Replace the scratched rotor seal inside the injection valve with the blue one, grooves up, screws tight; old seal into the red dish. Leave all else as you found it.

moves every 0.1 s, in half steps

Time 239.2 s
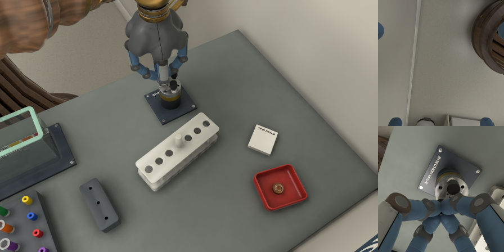C560 R485641369500600500515500401004t500488675i513499675m501512675r488500675e436535284 L459645491500600500494500400195t500610679i610500679m500390679r390500679e399617565

R498504500500576500500e502482512
R498504498500538500500
hold
hold
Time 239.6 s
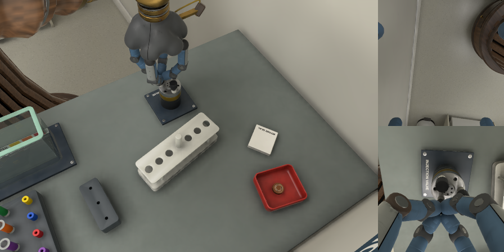C560 R485641369500600500480500402004t500488675i513499675m501512675r488500675e436532285 L459645491500600500494500400195t500610679i610500679m500390679r390500679e399617565

hold
R498496500t500504498i491501495m499491495r509500495e501510496
R498490500502494500500t500499500i497501498m499498498r503500498e501526486
R498486500502466500500t500493503i505501502m499506502r494500502e502540479
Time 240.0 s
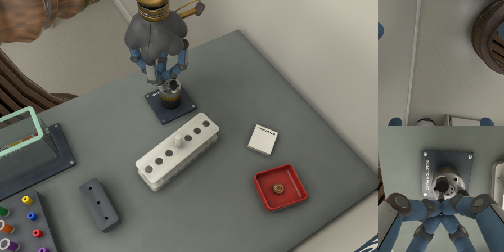C560 R485641369500600500481500402004t500488675i513500675m500512676r488500676e435534284 L459645491500600499494499400195t500610679i610500679m500390679r390500679e399617565

R498486498500434498500t500490503i509500503m500509503r491500503
R496492499500418500500t500492503
R498496498500412500500e504528489
R499500496500410500500i502500501
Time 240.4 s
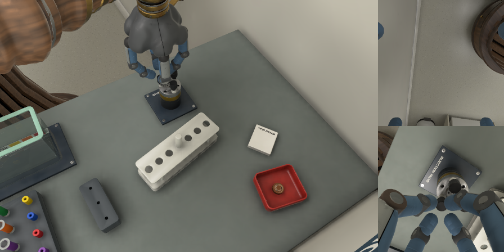C560 R485639369500600501538500407022t500479678i521500678m500520678r480500678e436541280 L459645491500600500494500400195t500610679i610500679m500390679r390500679e399617565

R501498496500408500500e505526493
R501500496500406500500
R503498495500406500500e506524497
R504500497500406500500
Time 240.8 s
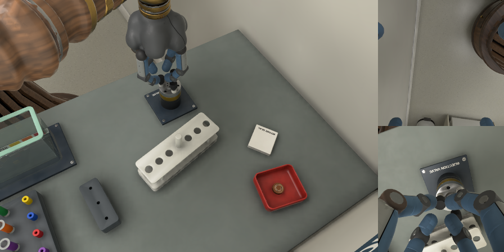C560 R485639368500600501589501455023t500478679i521500679m500521678r479500678e436546279 L459645491500600499494499400195t500610679i610500679m500390679r390500679e399617565

R503500495500406500500e506524497
R505500495500406500500
R507498495500406500500e506520499
R505498495500408498500e507518503
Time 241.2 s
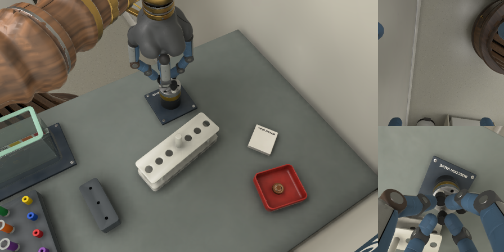C560 R487639368499600500597501525023t500478679i521500679m500521678r479500678e437551278 L459645491500600500494500400195t500610679i610500679m500390679r390500679e399617565

R505498495500408498500
R505500493500410500500e504518499
R507500493500410500500
R507500495500410500500
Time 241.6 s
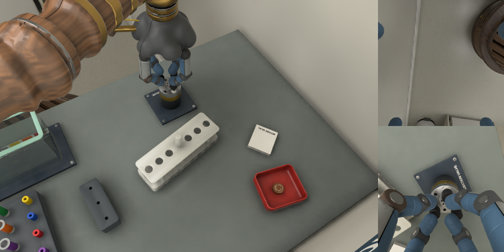C560 R489639367499600500558500581023t500478679i521500679m500521678r479500678e437555277 L459645491500600500494500400195t500610679i610500679m500390679r390500679e399617565

R505500495500410500500e507516505
R505498493500410498500
R505498495500410498500e504516501
R505498495500410500500
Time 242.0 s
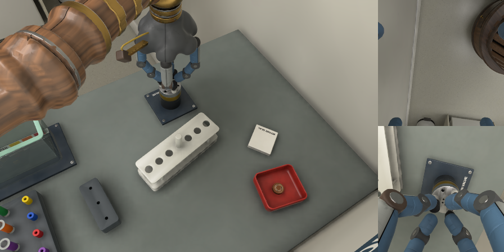C560 R491639366500600500493500600023t500478679i521500679m500521678r479500678e437558276 L459645491500600500494500400195t500610679i610500679m500390679r390500679e399617565

R505498495500408500500e505512503
R505500495500406498500
R503500495500406498500e502512500
R501498494500408500500
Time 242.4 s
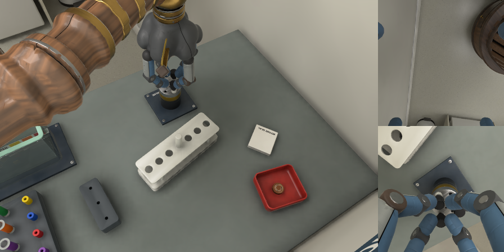C560 R492639365500600500429500571023t500478679i521500679m500521678r479500678e438561276 L459645491500600500494500400195t500610679i610500679m500390679r390500679e399617565

R501498496500408500500e502512500
R502500498500406500500
R500498498500406498500e502510502
R498498498500406498500
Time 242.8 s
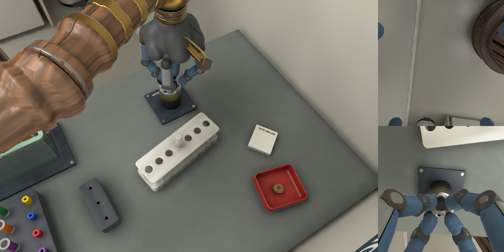C560 R493639364500600500400500507023t500478679i521500679m500521678r479500678e438563276 L459645491500600500494500400195t500610679i610500679m500390679r390500679e399617565

R498498498500406500500e502508502
R498500498500406500500
R498502498500406500500e502514500
R498504498500410500500
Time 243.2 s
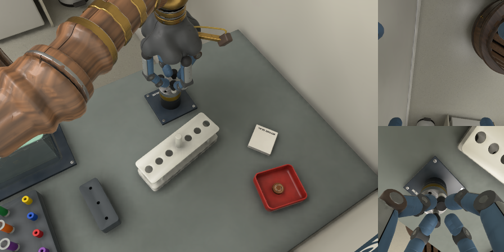C560 R493639365500600500420500440023t500478679i521500679m500521678r479500678e438566276 L459645491500600500494500400195t500610679i610500679m500390679r390500679e399617565

R498510498500440500500e502510502
R498518498500476500500
R498512498
R498504498
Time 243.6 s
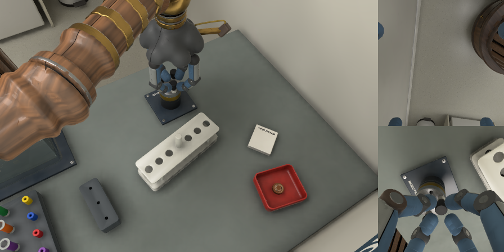C560 R493641364500600500440500420023t500478679i521500679m500521678r481500678e438567276 L459645491500600500494500400195t500610679i610500679m500390679r390500679e399617565

hold
Rr497500502
Rt500502500i499500500m500499500r498500502
Rt500505500i496500500m500496500r502500501
Ri495500500r503500501
Rt500504500i495500500m500496500
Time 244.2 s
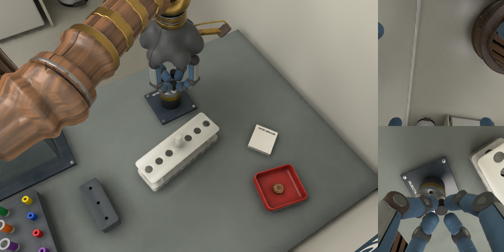C560 R493642364500600500440500420017t500482679i519500679m500519679r483500678e438567276 L459645491500600500494500400195t500610679i610500679m500390679r390500679e399617565

Rt500502498i496500498m500497498r503500498
Rt500506496i490500494m500491494r509500494
R498500498500504500500t500510493i484500489m500485490r515500490
R498500498500532500500t500510494r515500491
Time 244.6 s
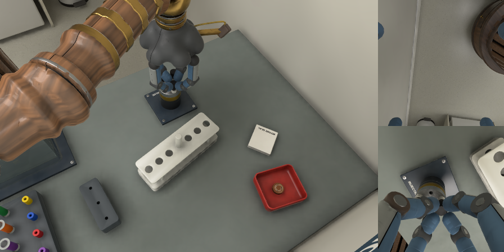C560 R493642364500600500439500421013t500483678i517500678m500516677r484500677e438567276 L459645491500600500494500400195t500610679i610500679m500390679r390500679e399617565

R498498498500570498500i485500491m500487493e503496504
R498498498500590498500
R498498498500594500500e503494504
R498498498502594500500
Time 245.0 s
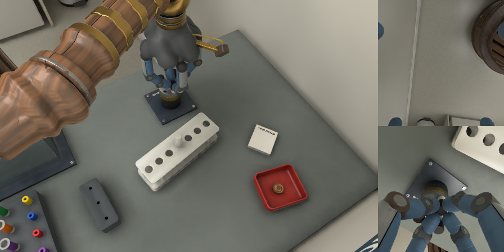C560 R493642365500600500404500470012t500484677i517499677m501516677r485500677e438566276 L459645491500600500494500400195t500610679i610500679m500390679r390500679e399617565

R498498498500594500500e500492500
R497498496500594500500
R498498498500594500500e503496504
R498498498500594500500
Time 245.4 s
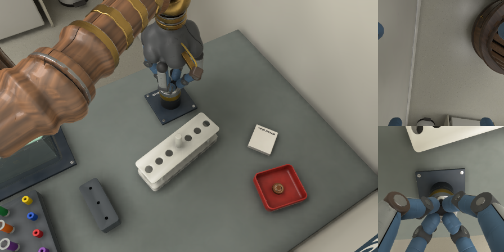C560 R493642365500600500409500541012t500484677i517499677m501516677r485500677e438565276 L459645491500600500494500400195t500610679i610500679m500390679r390500679e399617565

R498498498500594500500e503494504
R498498498500594500500
R496498499500592500500e503490506
R496500499500592500500t500505498i491502496m498493497r508498496
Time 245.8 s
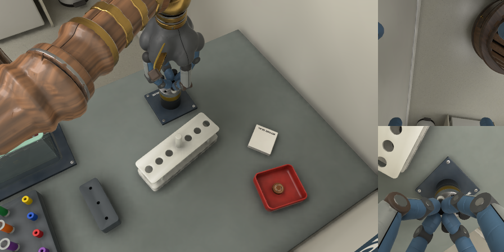C560 R493641365500600500458500591004t500488675i513499675m501512675r488500675e438563276 L459645491500600500494500400195t500610679i610500679m500390679r390500679e399617565

R497504496500594500500t500499501i499501500m499499500r502500500e503492506
R497504496500594500500t500500501i498501499m500498499r503500499
R498506498500594500500t500501500i496501498m500497498r504500498e503496504
R498506498500594502500t500502499i495501497m500496497r505500497
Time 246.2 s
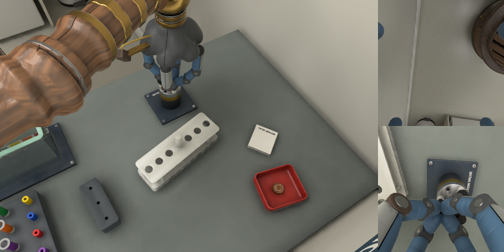C560 R493641364500600499528501596004t500488676i513499675m500512675r488500676e438560276 L459645491500600500494500400195t500610679i610500679m500390679r390500679e399617565

R498506498502594502500t500503498i494501496m500495496r507500496e503494506
R498506498502594500500i493501496m499493496
R496506499500594500500t500504498i492501495m499492496r509499495
R496506499500594500500t500504497i490500494m499491495r510499494e503494506
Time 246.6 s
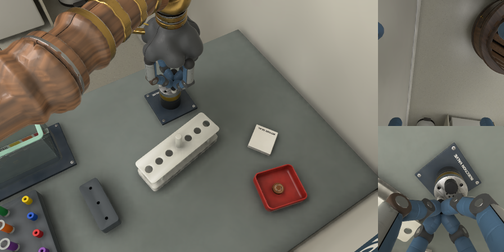C560 R493641364500600500584500554004t500488675i513500675m501512675r488501675e438559277 L459645491500600500494500400195t500610679i610500679m500390679r390500679e399617565

R498506498500592500500t500505497m499490494
R496504499502592500500e501490504
R496504499502594500500
R496504499500594500500e500492502
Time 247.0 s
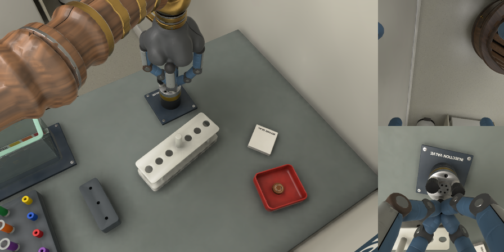C560 R493641364500600500599500485004t500488675i513499675m500512675r488500675e437555277 L459645491500600500494500400195t500610679i610500679m500390679r390500679e399617565

R496504499500594500500e503488508
R496504499502594500500
R496504499502594500500e501490504
R498504498500594500500
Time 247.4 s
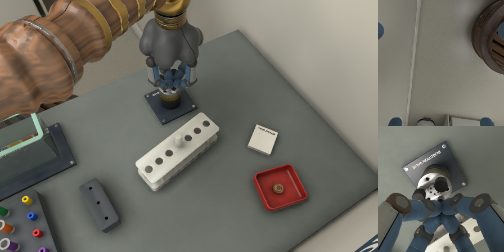C560 R493641364500600500565500424003t500489675i513499675m501512675r488500675e437552277 L459645491500600500494500400195t500610679i610500679m500390679r390500679e399617565

R498504500500592500500e503488508
R498504500502592500500
R498504500502594500500e501486508
R498504498500580500500
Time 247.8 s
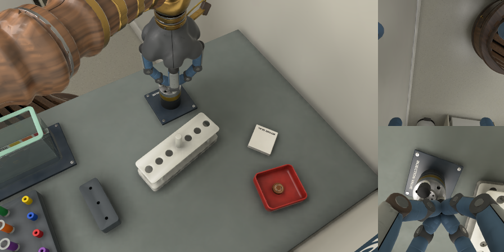C560 R493641364500600500499500400003t500489675i513499675m500512675r488500675e437548279 L459645491500600500494500400195t500610679i610500679m500390679r390500679e399617565

R498504500500542500500
R498504498500512500500
hold
hold
R498498500t500504498m500491495
